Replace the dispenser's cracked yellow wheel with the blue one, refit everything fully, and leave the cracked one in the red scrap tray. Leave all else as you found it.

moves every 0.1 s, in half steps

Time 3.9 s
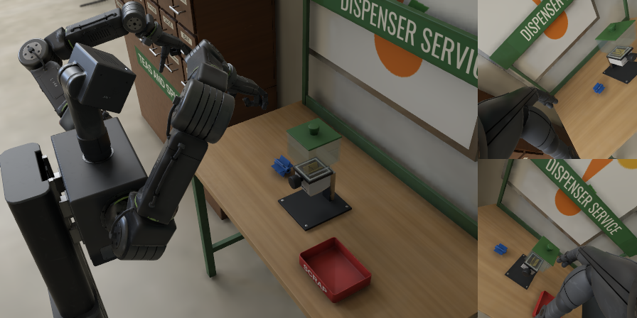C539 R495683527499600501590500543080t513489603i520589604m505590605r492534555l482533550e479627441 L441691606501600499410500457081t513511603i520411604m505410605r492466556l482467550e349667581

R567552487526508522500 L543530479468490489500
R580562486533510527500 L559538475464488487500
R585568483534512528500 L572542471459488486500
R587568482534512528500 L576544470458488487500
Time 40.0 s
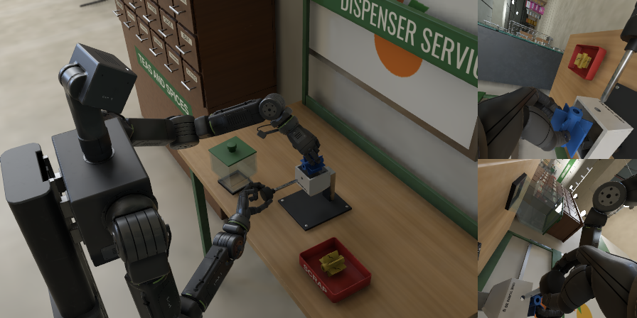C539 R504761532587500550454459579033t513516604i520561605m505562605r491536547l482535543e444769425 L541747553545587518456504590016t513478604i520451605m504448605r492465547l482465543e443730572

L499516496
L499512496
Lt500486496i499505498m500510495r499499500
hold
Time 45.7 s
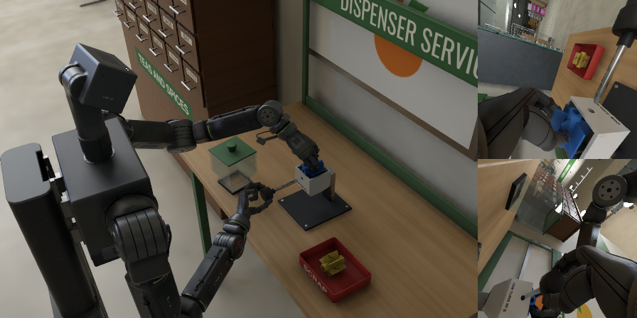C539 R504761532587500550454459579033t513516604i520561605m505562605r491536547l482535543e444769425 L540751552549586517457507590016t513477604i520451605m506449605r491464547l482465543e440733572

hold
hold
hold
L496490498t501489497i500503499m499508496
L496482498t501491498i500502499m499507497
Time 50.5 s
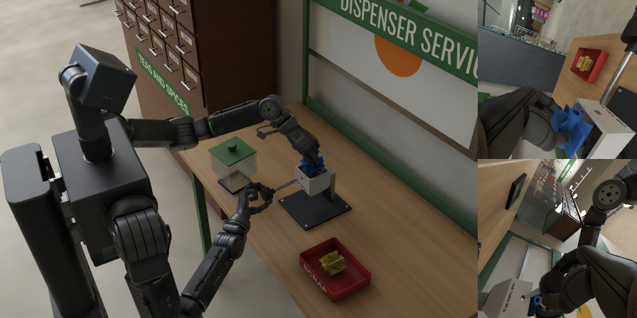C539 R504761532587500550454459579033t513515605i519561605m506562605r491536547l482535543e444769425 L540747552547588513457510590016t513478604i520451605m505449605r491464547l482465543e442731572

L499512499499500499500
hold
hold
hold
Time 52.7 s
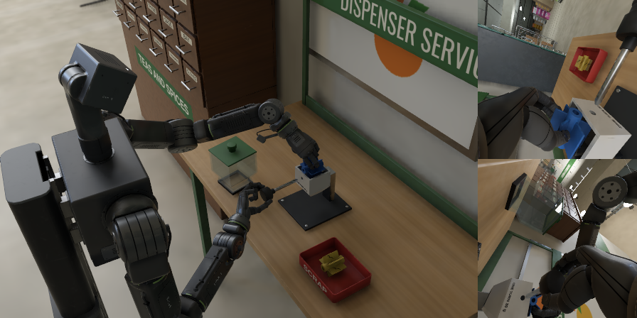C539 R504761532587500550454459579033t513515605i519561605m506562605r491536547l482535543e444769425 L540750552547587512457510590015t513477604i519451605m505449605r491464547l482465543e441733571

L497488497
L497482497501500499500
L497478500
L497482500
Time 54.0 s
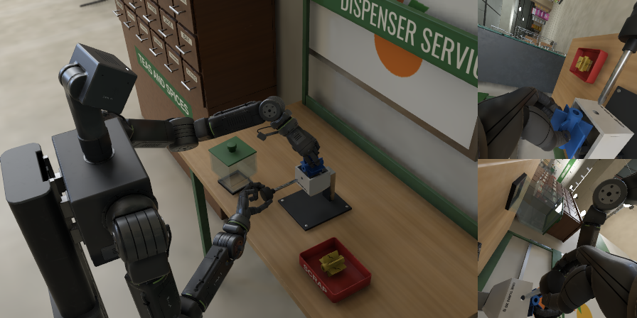C539 R504761532587500550454459579033t513516604i519561605m505562605r491536547l482535543e444769425 L541749552546588512458510590015t513478604i520451605m505449605r491464547l482465543e442731572

hold
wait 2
L499500499
L500502497
L500504497
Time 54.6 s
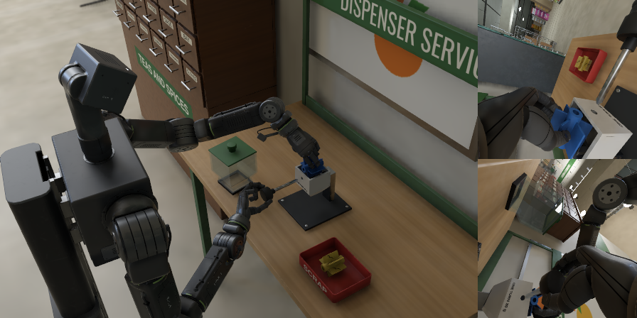C539 R504761532587500550454459579033t513516604i519561605m505562605r491536547l482535543e444769425 L541749552546588512458510590015t513478604i520451605m505449605r491464547l482465543e442732571

L500504497499500499500
L497502497
L494500497
L494502497
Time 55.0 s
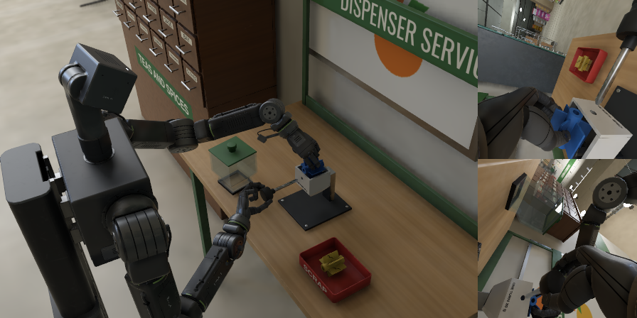C539 R504761532587500550454459579033t513516604i519561605m505562605r491536547l482535543e444769425 L541750552547587512458510590015t513478604i520451605m505449605r491464547l482465543e441732571

L494504497t500490498
L497506497
L499510499t501487497
Rt501530490 L497496497t501485496i500503499m500509496
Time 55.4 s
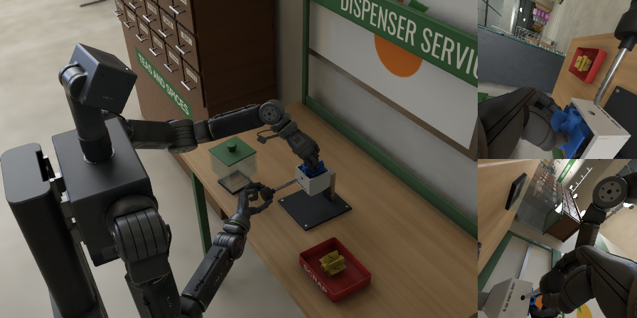C539 R504761532587500550454459579033t513516604i519561605m505562605r491536547l482535543e444769425 L541751552547588512458510590015t512478604i520451605m505449605r491464547l482465543e441733571

L497490497
hold
Lt502486496
hold
hold
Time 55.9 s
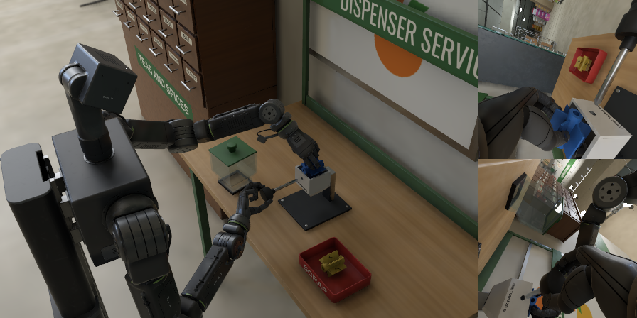C539 R504761532587500550454459579033t512516604i519561605m505562605r491536547l482535543e444769425 L541750552547587512458510590015t512477604i520451605m505449605r491464547l482465543e441733571

L497490500t501491498i500502500m500507497
L497484500
L497478497
L497478497
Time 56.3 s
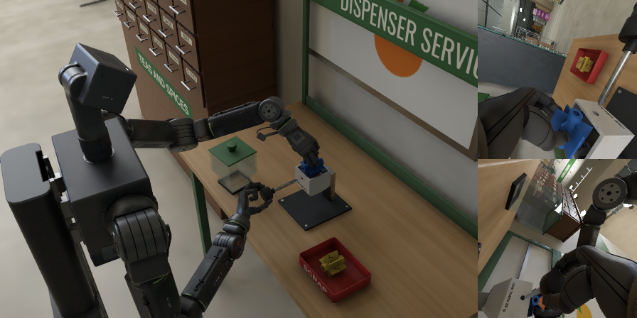C539 R504761532587500550454459579033t512516604i519561605m505562605r491536547l482535543e444769425 L540748552547588512458510590015t512478604i520451605m505449605r491464547l482465543e441732572

L499484499
hold
hold
Lt502489498
hold
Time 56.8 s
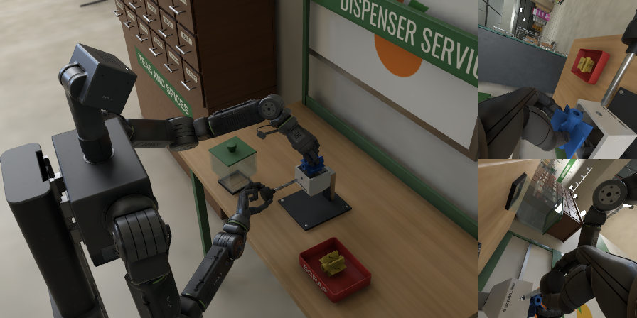C539 R504761532587500550454459579033t512516604i519561605m505562605r491536547l482535543e444769425 L540747552547588512458510590016t512478604i520451605m506449605r491464547l482465543e442731572

L499500499500498500500
L500504500499496501500
L501510501497494500500
L501512501
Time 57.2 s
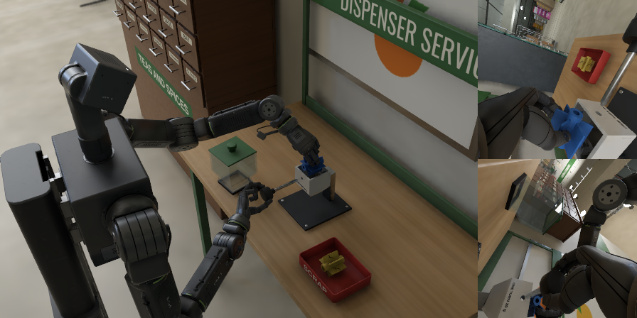C539 R504761532587500550454459579033t512516604i519561605m505562605r491536547l482535543e444769425 L541748552546588512456511589016t513478605i520451605m506449605r491464547l482465543e442731572

L500512500
L499508499
hold
hold
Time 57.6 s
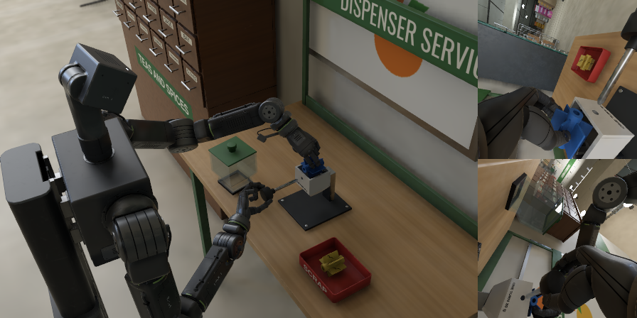C539 R504761532587500550454459579033t512516604i519561605m505562605r491536547l482535543e444769425 L541749553547588512455512589016t513478605i520451605m506449605r491464547l482465543e441732571

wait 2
L497498497501500501500
L497498497503502503500
L497500497
L499504499
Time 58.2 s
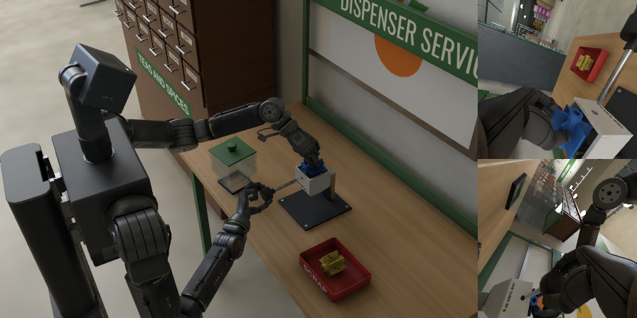C539 R504761532587500550454459579033t512516604i519561605m505562605r491536547l482535543e444769425 L541750552546588512456510589016t513478605i520451605m506449605r491464547l482465543e442732571

L499508499
L499510499
L497510497
L497510497
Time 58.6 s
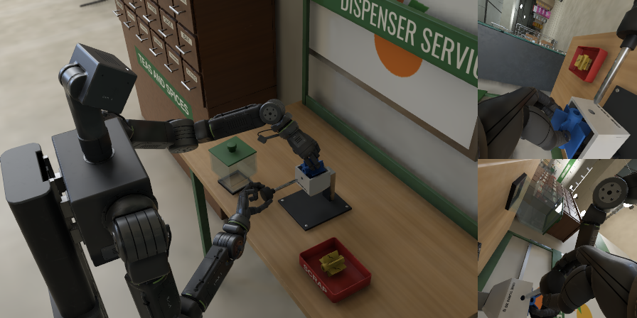C539 R504761532587500550454459579033t512516604i519561605m505562605r491536547l482535543e444769425 L541751552545588512456510589016t513478605i520451605m506449605r491464547l482465543e441733571

L499510499
L499510499
L499512499
L499512499
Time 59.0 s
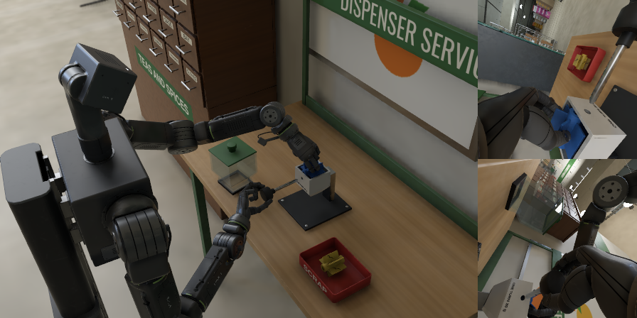C539 R504761532587500550454459579033t512516604i519561605m505562605r491536547l482535543e444769425 L541754552545588512456510589016t513478605i520451605m506449605r491464547l482465543e441733571

L497512500
L497510500
L497510500
L499510499
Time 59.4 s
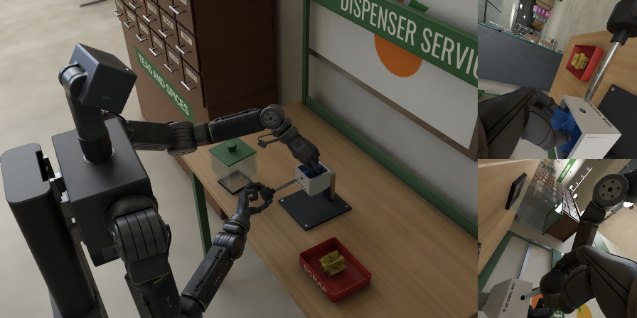C539 R504761532587500550454459579033t512516604i519561605m505562605r491536547l482535543e444769425 L541756553545588512456510589016t513478605i520451605m506449605r491464547l482465543e441734570

L497512497
L497510497
L499506499
hold
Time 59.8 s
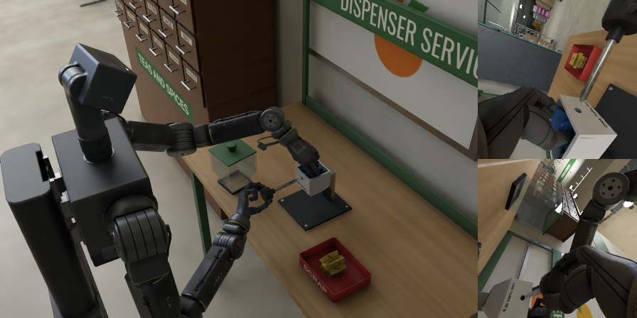C539 R504761532587500550454459579033t512516604i519561605m505562605r491536547l482535543e444769425 L541758553546588512456510589016t513478605i520451605m506449605r491464547l482465543e440735570

hold
Lt501488496
Lt502486496i499503499m499508496
Lt501489497m499506497
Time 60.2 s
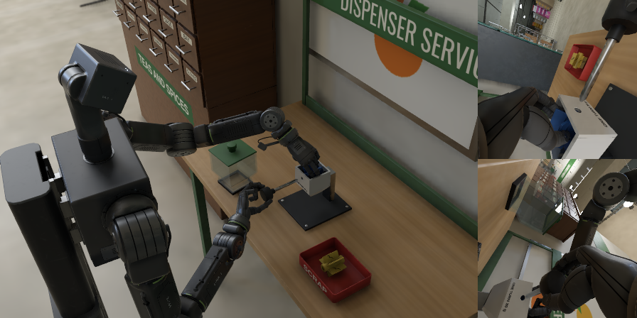C539 R504761532587500550454459579033t512516604i519561605m505562605r491536547l482535543e444769425 L541758553545588512456510589015t513477604i520451605m505449605r491464547l482465543e440735570

R504500502t503530490 L499498499t500497500i500501500m500502499
R507502504 L497496500503498500500t500501500i500499500m501499500
R511502506 Lt500502500m501499500
R511502506 L499494501504498502500t500502500i500497500m500498500
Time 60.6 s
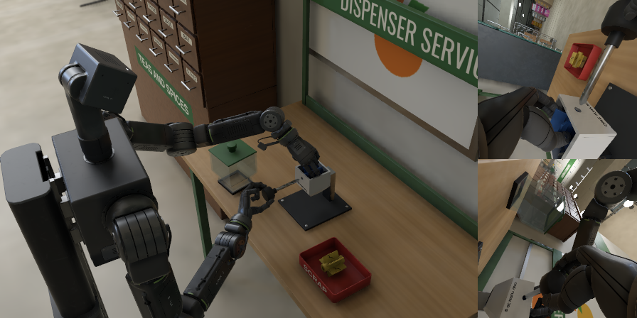C539 R506762533587500550454459579033t513516604i519561605m505562605r491536547l482535543e445769426 L541758553545588514455509589019t513480604i520450605m506447605r491464547l482465543e440735570

R510500505 L499492501504498502500t500502500i500497500m500498500
R507500504 L499490501504496502500t500505500i500492500m500493500r500501501l500501501
R504498502 L499490501507496502500t500508500i500487500m500490500r500501504l500500502
R504498502 L497488503507494502500r500501503l500502504
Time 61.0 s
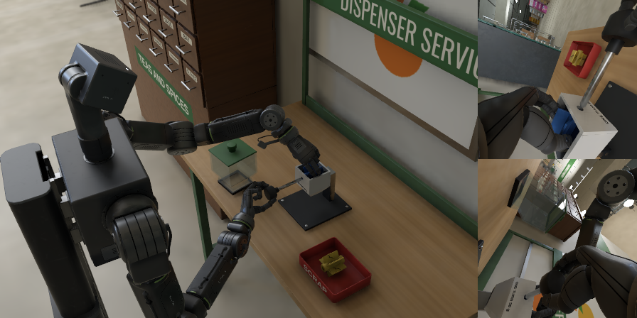C539 R507762534587500550454459579033t513516604i519561605m505562605r491536547l482535543e446769427 L541756554544588518453505588033t513485604i520440605m506439605r491465549l481465544e441734570

R504498502 L497484500t500503500r500501506l500501502
R504498502 L497480500503498500500l501502503
R504498502 L499472499503500500500t500499500l501501503
R504498502 L499466499504498502500r500500502
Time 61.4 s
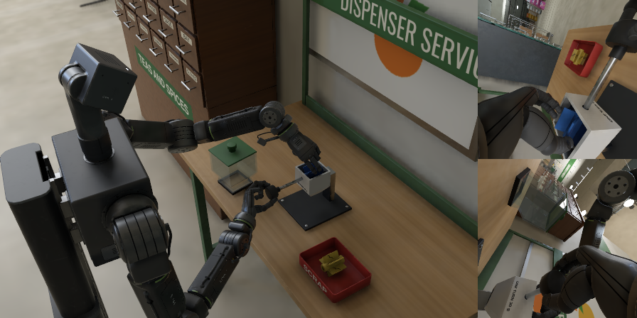C539 R508762535587500550454459579033t513516604i519561605m505562605r491536547l482535543e447769428 L541753554543588520452503588038t512486604i520436605m506436605r491466554l482468548e441733571

R504498502 L500462497506496503500
R504498502 L499462496506496503500l500500501
L499472499
L499486499503498500500
